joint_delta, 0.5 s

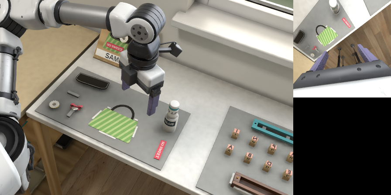R joints -64 112 62 118 57 102 118, 594 -20 244, 0 0 -100, -3 -100 0, 93. Torso joints 510. Camera 196 -434 875, 49 47 -74, 76 -65 9

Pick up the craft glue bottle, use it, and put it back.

R610456641360627462623453
